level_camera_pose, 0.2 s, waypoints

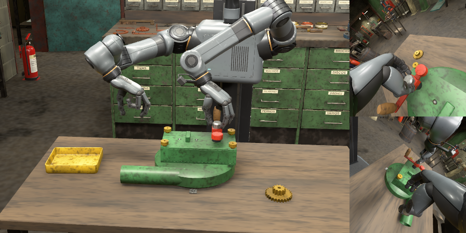R -142 556 1402, 0 100 0, 100 0 -8, 50, tips 17 13 123, 27 80 125, 6 80 124, -13 40 67. L 142 579 1365, -1 100 0, -91 -1 42, 27, tips 17 -25 123, 26 -69 124, 6 -68 124, -14 -43 56. Base. Camera 763, 0 38 93, 100 0 0
R465639600500600500600500492050t500500500i500500500m500500500r500500500 L535645591499600500409499542027t500500500i500500500m500500500r500500500 B500500500

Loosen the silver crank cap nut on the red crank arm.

Rr500499500 L535645591499600501438499578033t500505500i500496500m500497500
